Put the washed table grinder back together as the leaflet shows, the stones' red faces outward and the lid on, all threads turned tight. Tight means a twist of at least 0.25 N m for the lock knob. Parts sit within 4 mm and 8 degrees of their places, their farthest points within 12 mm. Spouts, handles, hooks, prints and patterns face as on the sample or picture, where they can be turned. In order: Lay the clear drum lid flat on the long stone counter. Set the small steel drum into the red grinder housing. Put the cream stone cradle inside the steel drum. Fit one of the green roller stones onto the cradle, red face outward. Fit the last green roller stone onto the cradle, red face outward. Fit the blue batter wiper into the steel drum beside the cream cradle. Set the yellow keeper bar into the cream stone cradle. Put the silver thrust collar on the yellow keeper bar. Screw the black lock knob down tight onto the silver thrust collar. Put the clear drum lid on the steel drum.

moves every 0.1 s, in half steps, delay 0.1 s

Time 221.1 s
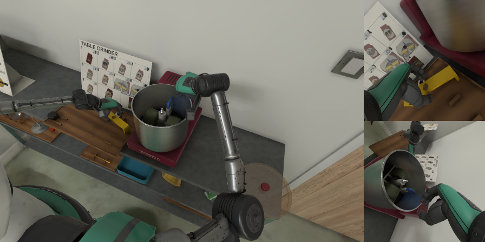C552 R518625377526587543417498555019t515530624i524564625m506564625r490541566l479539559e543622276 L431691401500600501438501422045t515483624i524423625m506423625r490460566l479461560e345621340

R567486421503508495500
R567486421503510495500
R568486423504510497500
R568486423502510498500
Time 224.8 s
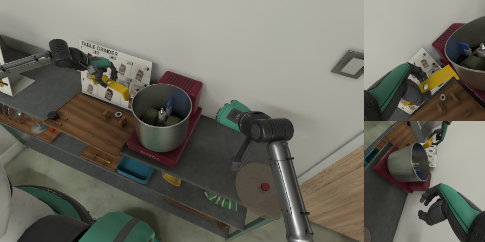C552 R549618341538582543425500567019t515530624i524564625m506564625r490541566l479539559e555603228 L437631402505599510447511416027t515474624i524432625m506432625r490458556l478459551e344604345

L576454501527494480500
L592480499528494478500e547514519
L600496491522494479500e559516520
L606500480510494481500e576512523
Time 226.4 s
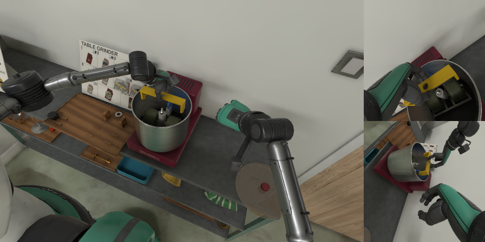C552 R549619342538582543425500567019t515530624i524564625m506564625r490541566l479539559e555603228 L492632384501600500460500408027t515474624i524432625m506432625r490458556l478458551e399604352

L500500500498500500500
hold
hold
L500518498
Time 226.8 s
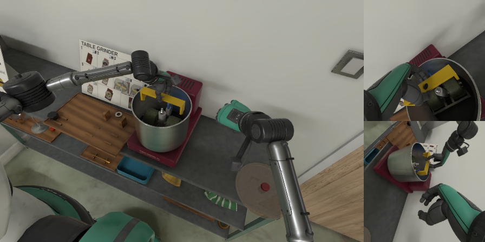C552 R549618341538582543425500567019t515530624i524564625m506564625r490541566l479539559e555603228 L492633384499600498460498408027t515474624i524432625m506432625r490458556l478458551e400604352

L498536498502498500500
L498546498
L498542500
L500540498500500502500e498512498
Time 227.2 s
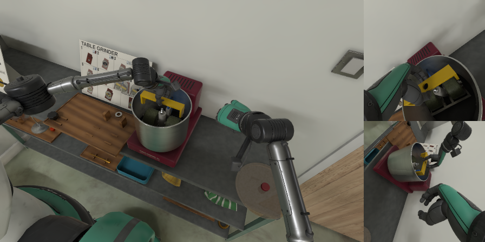C552 R549619341538582543425500567019t515530624i524564625m506564625r490541566l479539559e555603228 L492639384499600499461499408027t515474624i524432625m506432625r490458556l478458551e399607351

L500538498e498508498
L500536498
L500534498
L498526500
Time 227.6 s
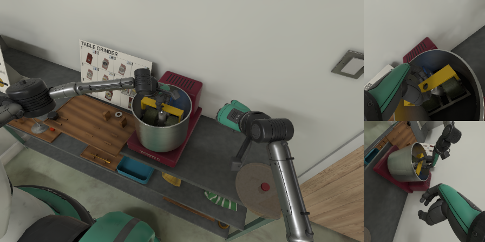C552 R549618341538582543425500567019t515530624i524564625m506564625r490541566l479539559e555603228 L492648384498600499461498408027t515474624i524432625m506432625r490458556l478458551e398610351

L498522500
L500520500
L500518500
L500518498
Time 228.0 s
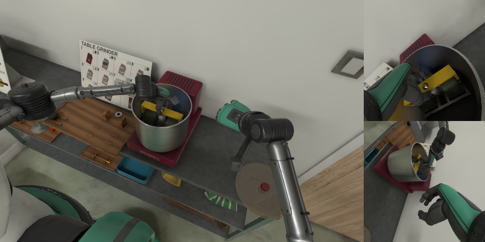C552 R549619341538582543425500567019t515530624i524564625m506564625r490541566l479539559e555603228 L492653384498600499461498408027t515474624i524432625m506432625r490458556l478458551e398612350

L500516498
L500510500
hold
hold
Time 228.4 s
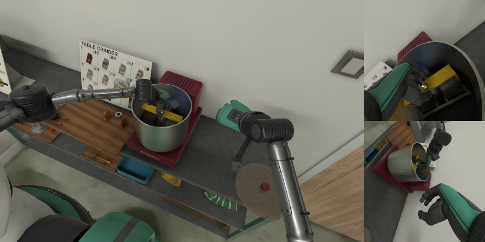C552 R549618341538582543425500567019t515530624i524564625m506564625r490541566l479539559e555603228 L492656384498600499461498408027t515474624i524432625m506432625r490458556l478458551e398614350

L500502500500504500500
L500502500500508500500
L498500500500508500500
hold
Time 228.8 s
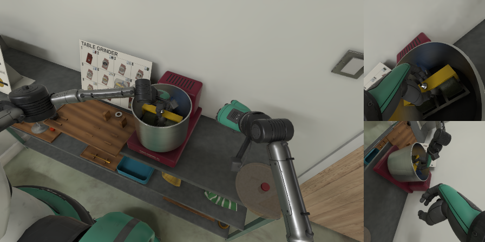C552 R549618341538582543425500567019t515530624i524564625m506564625r490541566l479539559e555603228 L492656384498600499457499410027t515474624i524432625m506432625r490458556l478458551e397614350

hold
hold
L500502500500504500500
L500502500500508500500
hold
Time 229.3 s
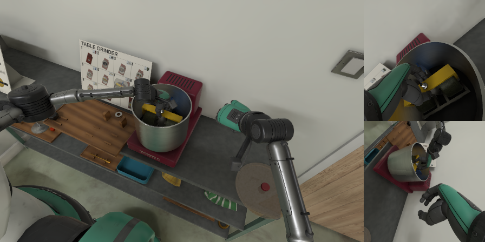C552 R549619341538582543425500567019t515530624i524564625m506564625r490541566l479539559e555603228 L492656384498600499456499410027t516474624i524432625m506433625r490458556l478458551e396614350

hold
L500500500t499487497i499507499m500506498
Lt500496499i500502499m500502499
L500498500t500501500i500499500m500499500
L500496500t500501500
L500486500t500501500i500498500m500498500
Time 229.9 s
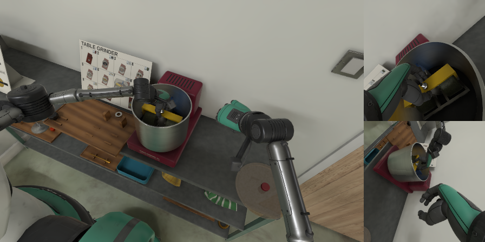C552 R549619341538582543425500567019t515530624i524564625m506564625r490541566l479539559e555603228 L491656384498600499454499411029t517476624i524431625m506432625r490458556l478458551e396614350

L500472500t500502500i500498500m500497500
L500446498t500505500i500494500m500493500r500501502l500501501
L500426498t499509500i500491500m500490500r500503503e506464507
L500418500r500501506l501502505e506460507
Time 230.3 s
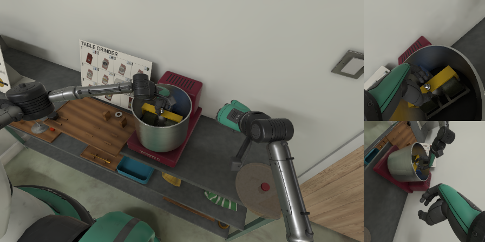C552 R549619341538582543425500567019t515530624i524564625m506564625r490541566l479539559e555603228 L491648384498600499454499411038t517480624i524426625m506426625r490458557l478459551e396609351

L500422500t499505500r500501504l501501503e508460507
L500440500r500500503l501501506
L500458500r500500502
L500480500r500500502l500501504
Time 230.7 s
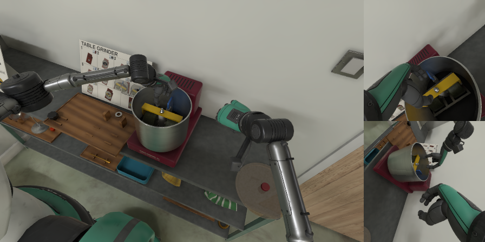C552 R549619341538582543425500567019t515530624i524564625m506564625r490541566l479539559e555603228 L492634384498600499454499411050t515486624i524421625m506420625r490460562l479460557e398603352

L500492500r500500502
Lr500500502
Lr500500502
hold
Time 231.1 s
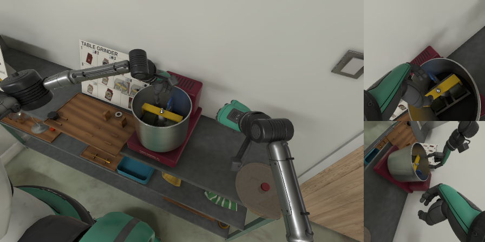C552 R549618341538582543425500567019t515530624i524564625m506564625r490541566l479539559e555603228 L492632384498600499454498411051t515486624i524421625m506420625r490460565l478461559e398603352

B505505494
B515512484
B524520475
B530524470
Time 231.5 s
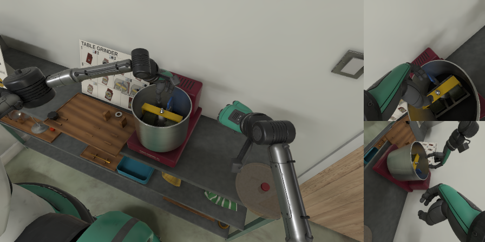C552 R550618341539582542428499569019t515530624i524564625m506564625r490541566l479539559e553603228 L494631385498600500451499413051t515486624i524421625m506420625r490460566l478461559e399603356

B531524469
B527521472
B518515480
B508507490
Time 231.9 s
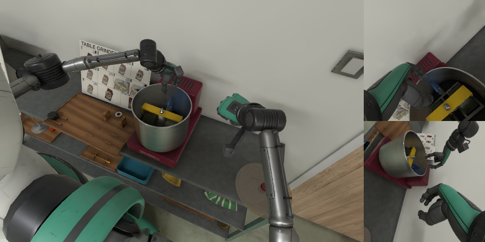C552 R552619348543582538434500575019t515530624i524564625m506564625r490541566l479539559e545603233 L500633397498600499444498417051t515486624i524421625m506420625r490460566l478461559e403603374

hold
hold
L499498496500500500500
hold
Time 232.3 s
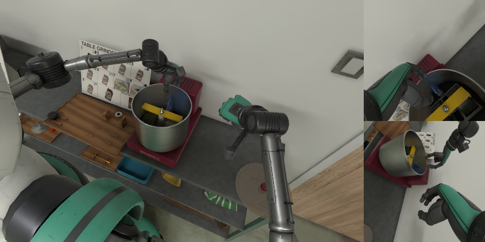C552 R553618346543582538434500575019t515530624i524564625m506564625r490541566l479539559e544603233 L501632395498600500443499418051t515486624i524421625m506420625r490460566l478461559e404603376

hold
hold
hold
hold
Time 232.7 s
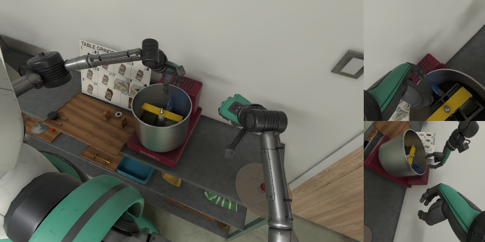C552 R552619347543582538434500575019t515530624i524564625m506564625r490541566l479539559e544603233 L501632396498600499443498418051t515486624i524421625m506420625r490460566l478461559e404603377

Li500499500
Lt499505501i498493501m499510496
Lt499514501i495484501m499525482
Lt500521499i495481500m500533464
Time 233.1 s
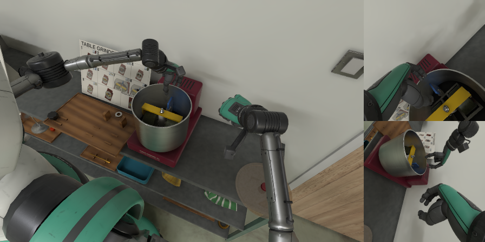C552 R552618347543582538434500575019t515530624i524564625m506564625r490541566l479539559e544603233 L501632396498600499443498418053t515489625i523416626m506427622r490460566l478461559e404603376

Lt501520498i494482498m501524460
Lm501510470
Lm501501487
Lm500501494
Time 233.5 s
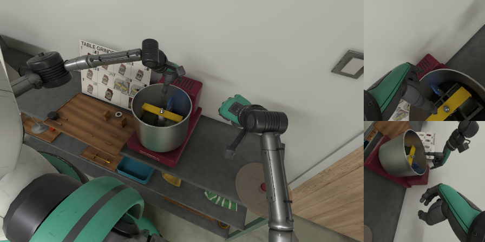C552 R552619347543582538434500575019t515530624i524564625m506564625r490541566l479539559e544603233 L501632396498600499443498418070t515512623i516396624m506456578r490460566l478461559e404603377

Li499498499m500500497
hold
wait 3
L492490510500504500500t500497501i500504501
L483484524500508500500t499491501i500510501
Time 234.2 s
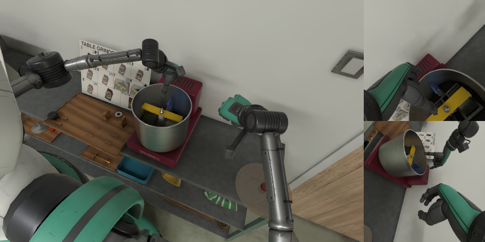C552 R552619347543582538434500575019t515530624i524564625m506564625r490541566l479539559e544603233 L501632396498600499443498418070t516512623i515397625m506456574r490460566l478461559e404603376

L465488548500518500500t499489501i500511500
L447496568500528500500t500488500
L428500578500534498500t500491497i500508491
L417502572500536498500t500490491i500511483
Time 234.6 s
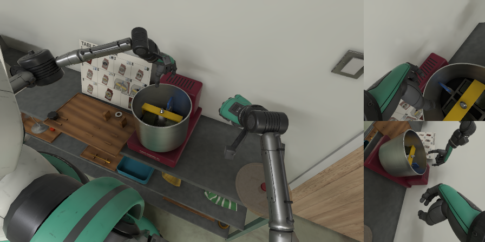C552 R553619347543582538434500575019t515530624i524564625m506564625r490541566l479539559e544603233 L492630407498600500431498428050t515498624i515410625m506456574r490460566l478461559e396603379

L408502558500536498500t501488483i501510484e410508510
L401504543500536500500t501490485i500502492
L399514533502536500500t500496492i501502497
L403528526500536500500t499500500i500501499
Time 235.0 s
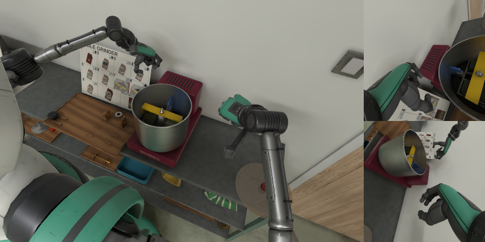C552 R552619347543582538434500575019t515530624i524564625m506564625r490541566l479539559e544603233 L472631419499600500414499449031t516484608i516421609m506456574r490460566l478461559e377605381

L416550517500538500500t500497501i501505498m500500499r500500499l501500499
L429570511500538500500t500498499i500501500m500501500r500500501l501500500
L441586502500536500500t500495497i500503499m500500499r500500499l500500499
L448594496498536500500t500502500i500499500m500500501r500500501l500500501
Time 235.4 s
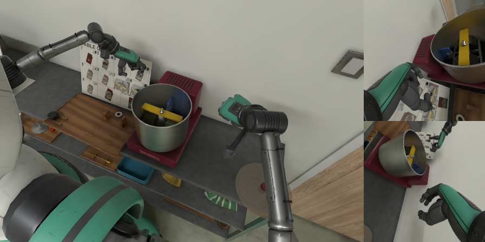C552 R552618347543582538434500575019t515530624i524564625m506564625r490541566l479539559e544603233 L455643422499600501403499474027t516482608i516425607m506457574r490460566l479461559e361611378

L452600494498536500500t500501499i500498500
L454600493500534500500t500502500e474526483
L454600493500534500500
L454598493500534500500
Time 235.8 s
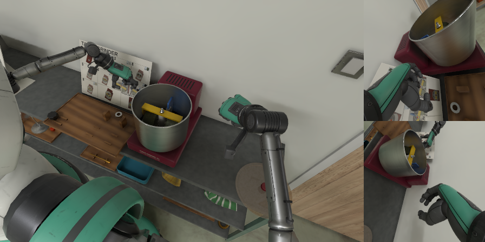C552 R552619347543582538434500575019t515530624i524564625m506564625r490541566l479539559e544603233 L445664421499600500400499499028t516483607i516423607m506456575r490460566l479461560e354618374

L454598493500536498500
L454598493500536498500
L456596493500534500500
L460590494502530500500
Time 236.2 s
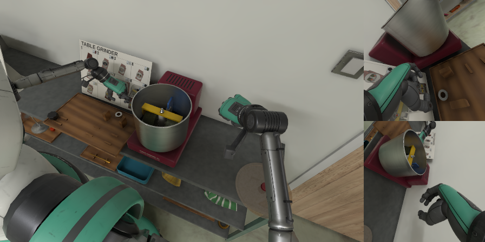C552 R552618347543582538434500575019t515530624i524564625m506564625r490541566l479539559e544603233 L435685419500600500403500525028t516483607i516423607m506456575r490460566l479461560e353625371

L473570495502520500500
L485548497500512500500
L494522499
hold
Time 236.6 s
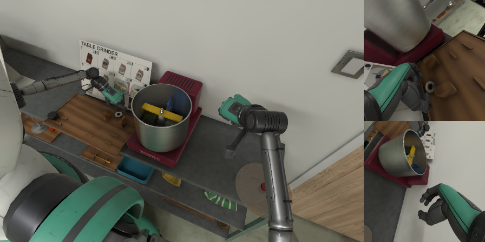C552 R552618347543582538434500575019t515530624i524564625m506564625r490541566l479539559e544603233 L430699418501600500407501538028t516483607i516423607m506456575r490460566l479461560e356630369

hold
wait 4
L500498502
hold
hold
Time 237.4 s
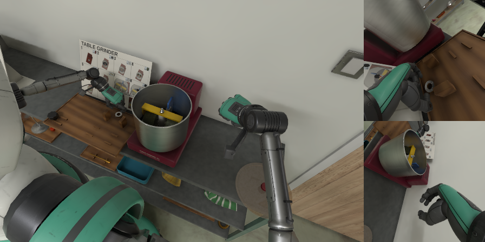C552 R552619347543582538434500575019t515530624i524564625m506564625r490541566l479539559e544603233 L429699418500600500407500538028t516483607i516423607m506456575r490460566l479461560e357630369

hold
L504510497
L505522497
L505532497500500502500
L504538497e514506499
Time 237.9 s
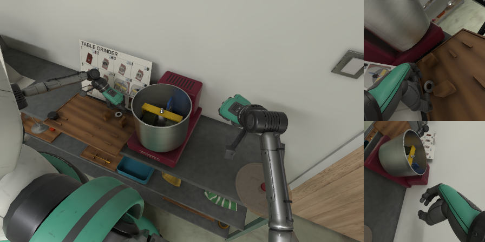C552 R552618347543582538434500575019t515530624i524564625m506564625r490541566l479539559e544603233 L430701418500600500407500538028t516483607i516423607m506456575r490460566l479461560e358631369

L502534498
L502526500
L500514498
hold
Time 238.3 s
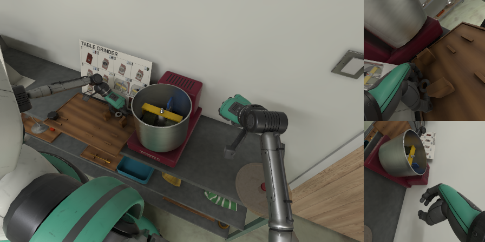C552 R552618347543582538434500575019t515530624i524564625m506564625r490541566l479539559e544603233 L431708418500600500407500538028t516483607i516423607m506456575r490460566l479461560e361632369

hold
hold
Lt501494500i500505501
Lt502488500i501511501
Lt502488500i501512501
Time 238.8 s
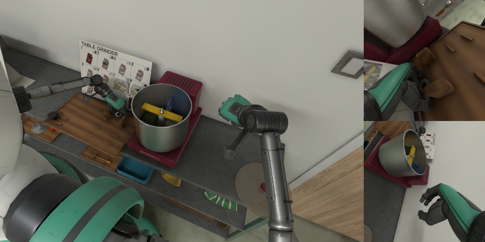C552 R552619347543582538434500575019t515530624i524564625m506564625r490541566l479539559e544603233 L431708418500600500407500538021t516478607i517428608m506456575r490460566l479461560e361633369

Li501510500
L498504500t499504499i500501499m500500499l500500499
Lt500501498i501503498m500500497r500499498l500500498
Lt500498497i501505497r500500497l501500497
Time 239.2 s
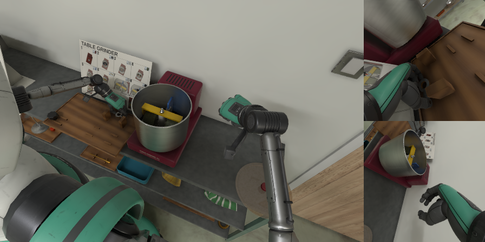C552 R552619347543582538434500575019t515530624i524564625m506564625r490541566l479539559e544603233 L431708418500600500407500538020t516478607i517431607m506456573r490460566l479461559e361633369

Lm500500497r500500497
L498490500t501494499i501506499m500500497r500500497l501499497
L500472500m500500497r500500497
L506444501504498497500m500500497r500500497l500500498
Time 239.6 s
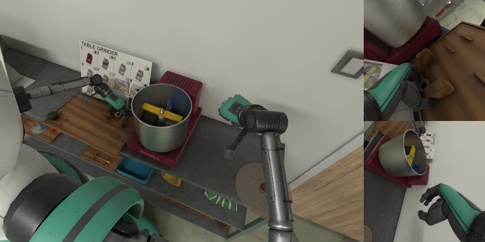C552 R552619347543582538434500575019t515530624i524564625m506564625r490541566l479539559e544603233 L430707418499600500407499538018t517477606i517431607m506456570r490460562l479461556e361633369

L513416501505498495500t500494498i501507498m500500497r500500497l500500498
L523398503510496490500
L538396506515494485500m500500497r500499497l500499498
L549400508519492482500e474474503
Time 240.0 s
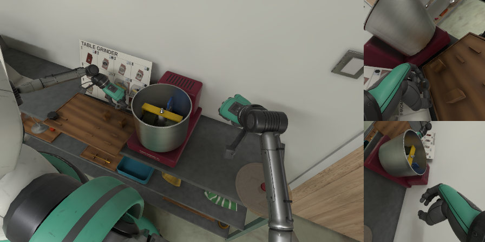C552 R552618347543582538434500575019t515530624i524564625m506564625r490541566l479539559e544603233 L434689419505600506407502536018t517477607i517431608m506456566r490460559l479460554e354628370

L553402507520492479500t500495498m500500497l500499498e480474504
L553402507520492479500m500499498r499499498
L553404507520492479500
L553404507520492479500
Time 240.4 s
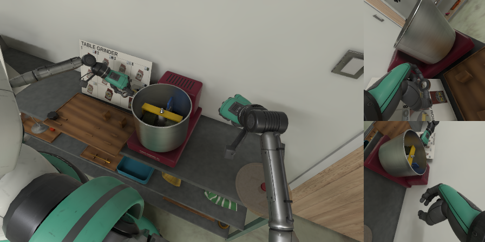C552 R552618347543582538434500575019t515530624i524564625m506564625r490541566l479539559e544603233 L446668421518596521405511531018t517477607i517431608m506455563r490459557l479459551e350623370

L553404507522492479500r500498499l500499499
L553404507522490479500
L555404507520490479500
L562410502518492480500
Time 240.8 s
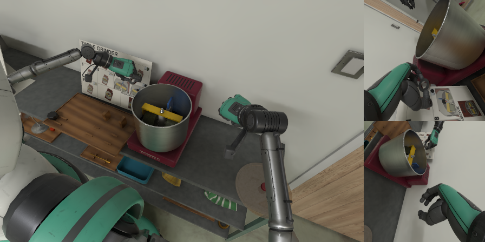C552 R552619347543582538434500575019t515530624i524564625m506564625r490541566l479539559e544603233 L458648424530588538406520527018t517477607i517431608m506455563r490457556l478458550e351620372

L571422489514492481500e532490516
L582442473506494480500e540496516
L591466459498496482500
L590484441491496486500
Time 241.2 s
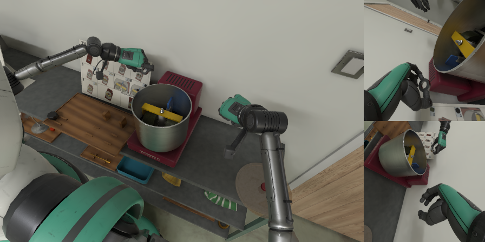C552 R552619347543582538434500575019t515530624i524564625m506564625r490541566l479539559e544603233 L475632421539580546408532524018t517477607i517431608m506455563r490457555l478458550e357619375

L576492425485496489500
L555496411484496491500
L532498397482496493500
L517502396480496500500
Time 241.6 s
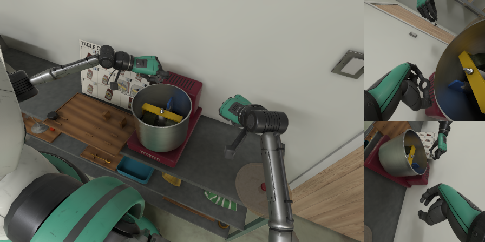C552 R553619347543582538434500575019t515530624i524564625m506564625r490541566l479539559e544603233 L490631404544581539410540518018t517477607i517431608m506455563r490457555l478458550e367623376

L509510406476496511500
L508522431473498520500
L508532461473498528500
L507538484476500532500
